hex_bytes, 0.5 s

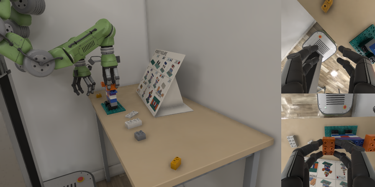R -156 224 856, 0 100 0, -38 0 92, 25, tips 18 -18 146, 18 22 146, -18 20 146, -18 -21 145. L -334 287 988, 0 100 0, 93 0 -37, 51, tips 18 33 147, 18 -33 147, -18 -33 147, -18 32 146. Base. Camera 363, -2 31 95, 100 8 0

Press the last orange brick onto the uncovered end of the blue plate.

80B7F0821800800800EC88008008008008008008008008008008008007FC80C804800800800990800800800800800800800800800800800800800800800
